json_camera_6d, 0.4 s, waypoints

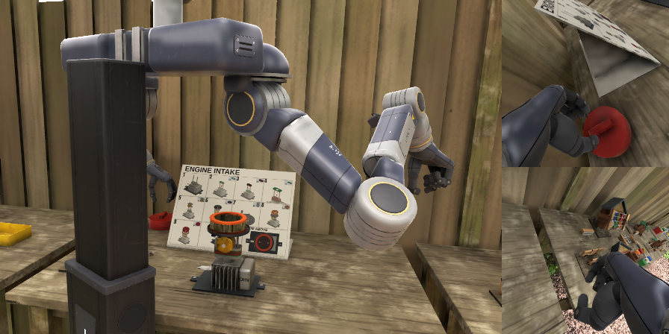R 401 67 921, -3 98 18, 87 -6 49, 11, tips 17 29 107, 18 66 108, 6 44 74, -10 40 66, -21 39 59. L -351 126 1553, -4 98 19, -100 -5 6, 40, tips 15 -19 124, 21 -74 126, 4 -74 126, -12 -75 122, -28 -77 109. Base. Camera 533, 3 -98 -18
{"right": {"position": [0.401, 0.067, 0.921], "rotation": [-0.493, -0.173, 0.853, 0.870, -0.061, 0.490], "gripper": 0.011, "thumb": [0.017, 0.029, 0.107], "index": [0.018, 0.066, 0.108], "middle": [0.006, 0.044, 0.074], "ring": [-0.010, 0.040, 0.066], "little": [-0.021, 0.039, 0.059]}, "left": {"position": [-0.351, 0.126, 1.553], "rotation": [-0.069, 0.184, -0.981, -0.997, -0.048, 0.061], "gripper": 0.040, "thumb": [0.015, -0.019, 0.124], "index": [0.021, -0.074, 0.126], "middle": [0.004, -0.074, 0.126], "ring": [-0.012, -0.075, 0.122], "little": [-0.028, -0.077, 0.109]}, "base": [0.000, 0.000, 0.000]}

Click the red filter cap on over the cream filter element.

{"right": {"position": [0.401, 0.067, 0.921], "rotation": [-0.493, -0.174, 0.853, 0.870, -0.061, 0.490], "gripper": 0.011, "thumb": [0.017, 0.028, 0.107], "index": [0.018, 0.065, 0.108], "middle": [0.006, 0.044, 0.074], "ring": [-0.010, 0.040, 0.066], "little": [-0.021, 0.039, 0.059]}, "left": {"position": [-0.349, 0.185, 1.564], "rotation": [-0.069, 0.180, -0.981, -0.997, -0.037, 0.063], "gripper": 0.040, "thumb": [0.015, -0.019, 0.125], "index": [0.021, -0.074, 0.126], "middle": [0.004, -0.074, 0.126], "ring": [-0.012, -0.075, 0.122], "little": [-0.028, -0.077, 0.109]}, "base": [0.000, 0.000, 0.000]}
